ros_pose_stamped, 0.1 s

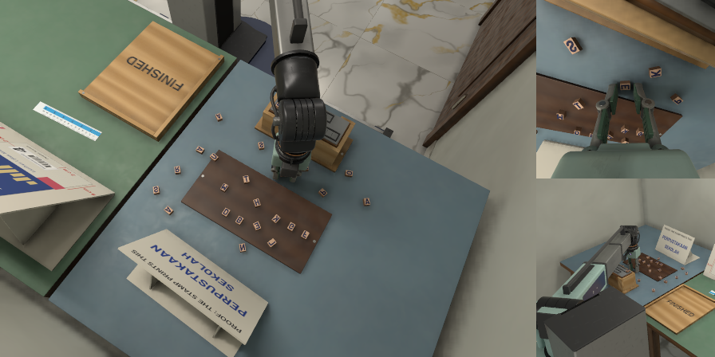R 528 -670 22, 0 0 -100, 93 38 0, 26. Camera 603 -979 743, -13 36 -92, 86 50 7
pose: {position: {x: 0.5277, y: -0.6697, z: 0.0219}, orientation: {x: -0.558, y: -0.830, z: 0.001, w: 0.000}}
gripper: {position: 0.0260}

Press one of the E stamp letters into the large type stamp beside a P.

pose: {position: {x: 0.5276, y: -0.6695, z: 0.0219}, orientation: {x: -0.558, y: -0.830, z: 0.001, w: 0.000}}
gripper: {position: 0.0000}
